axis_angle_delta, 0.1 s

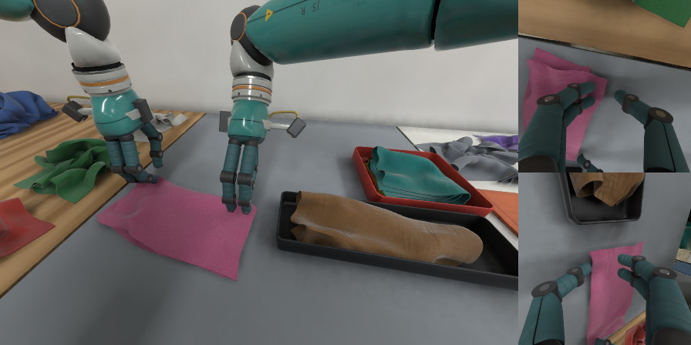R 394 87 32, -49 -1 -87, -87 -2 49, 37, tips 0 -28 145, 12 26 146, -12 27 146. L 431 284 33, 5 0 -100, 98 17 5, 27, tips 0 23 146, 12 -22 146, -12 -21 146. Base. Head 12 38. Camera 193 18 249, 77 16 -62, 21 -98 0

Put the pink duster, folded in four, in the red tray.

right position: 0.1 0.0 0.1; rotation: -0.17 -0.98 -0.01 1.4; gripper: 3.7; thumb: 0.0 0.0 0.0; index: 0.0 0.1 0.0; middle: 0.0 0.0 0.0
left position: 0.0 0.0 0.2; rotation: -0.26 0.95 -0.20 0.3; gripper: 2.8; thumb: 0.0 0.1 0.0; index: 0.0 0.0 0.0; middle: 0.0 0.0 0.0
